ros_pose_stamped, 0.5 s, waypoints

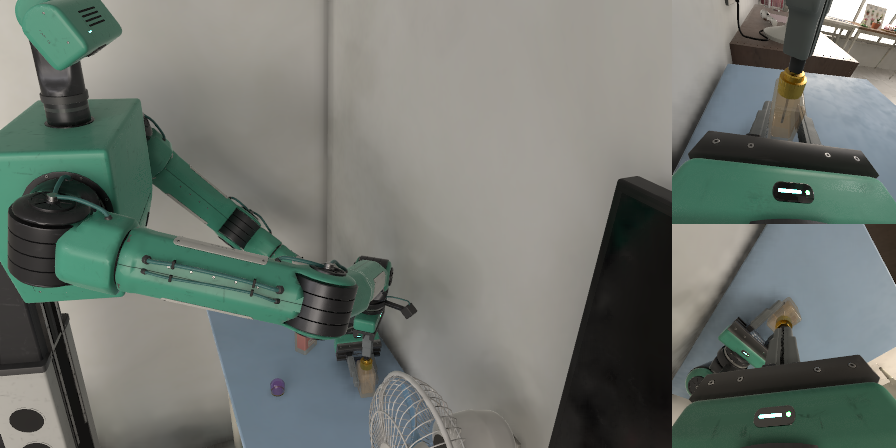R 605 -9 124, -1 1 -100, -43 -90 0, 2. L 604 -9 34, 4 -96 -27, -100 -4 0, 36. Base. Camera 374 -1012 975, 13 88 -46, 99 -14 1
right_pose: {position: {x: 0.6053, y: -0.0089, z: 0.1237}, orientation: {x: -0.975, y: 0.221, z: 0.007, w: 0.002}}
right_gripper: {position: 0.0021}
left_pose: {position: {x: 0.6042, y: -0.0087, z: 0.0336}, orientation: {x: 0.576, y: -0.552, z: 0.435, w: 0.417}}
left_gripper: {position: 0.0358}
base: {forward: 0.0000, left: 0.0000, turn_left: 0.000}

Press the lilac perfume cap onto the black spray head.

right_pose: {position: {x: 0.5292, y: -0.0023, z: 0.1422}, orientation: {x: -0.975, y: 0.222, z: 0.006, w: 0.004}}
right_gripper: {position: 0.0558}
left_pose: {position: {x: 0.6039, y: -0.0090, z: 0.0326}, orientation: {x: 0.576, y: -0.551, z: 0.435, w: 0.419}}
left_gripper: {position: 0.0260}
base: {forward: 0.0001, left: 0.0001, turn_left: -0.001}
